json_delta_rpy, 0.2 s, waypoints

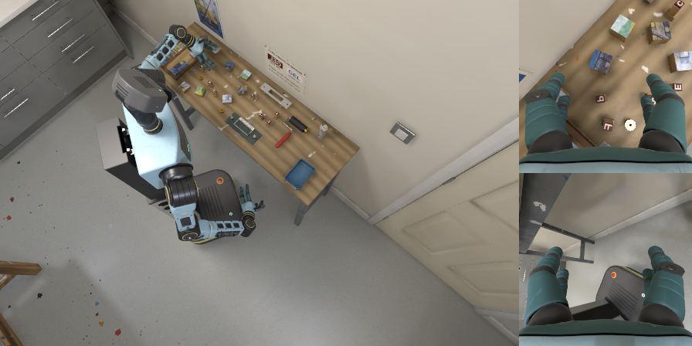R 300 -174 692, 33 77 -54, 36 -63 -69, 112, tips 19 -66 131, 19 66 131, -19 66 131, -19 -66 131. L 342 549 926, 54 -22 -81, -37 -93 0, 110, tips 19 63 131, 19 -63 131, -19 -63 131, -19 63 131. Base. Camera 277 -616 2324, 6 32 -95, 94 -33 -5

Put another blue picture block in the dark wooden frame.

{"right": {"rotation": {"roll": 0.1, "pitch": 0.0, "yaw": 0.0}, "thumb": {"thumb_x": 0.0, "thumb_y": 0.1, "thumb_z": 0.0}, "index": {"index_x": 0.0, "index_y": -0.1, "index_z": 0.0}, "middle": {"middle_x": 0.0, "middle_y": -0.1, "middle_z": 0.1}, "ring": {"ring_x": 0.0, "ring_y": 0.1, "ring_z": 0.0}}, "left": {"position": {"x": 46.5, "y": -15.7, "z": -0.1}, "rotation": {"roll": -0.7, "pitch": -1.7, "yaw": -12.0}, "thumb": {"thumb_x": 0.0, "thumb_y": -0.1, "thumb_z": 0.0}, "index": {"index_x": 0.0, "index_y": -0.6, "index_z": -0.1}, "middle": {"middle_x": 0.0, "middle_y": -0.1, "middle_z": -0.6}, "ring": {"ring_x": 0.0, "ring_y": 0.5, "ring_z": -0.2}}}
